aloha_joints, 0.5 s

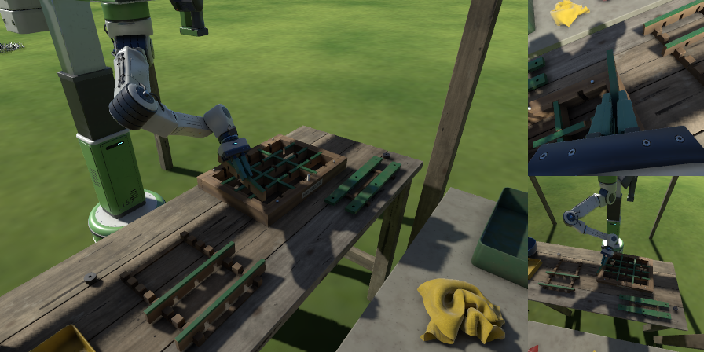R joints 40 83 -138 134 10 -94 -48, 770 45 136, 71 -22 -67, -29 -96 0, 11. Torso joints 553. Base. Camera 1451 -672 748, -55 65 -53, 77 63 -2
[0.698, 1.455, -2.415, 2.335, 0.171, -1.644, -0.829, 0.12, 0.553, 0.000, 0.000, 0.000]

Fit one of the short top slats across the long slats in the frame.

[0.584, 1.365, -2.447, 2.254, 0.046, -1.549, -0.933, 0.00, 0.552, 0.000, 0.000, 0.000]
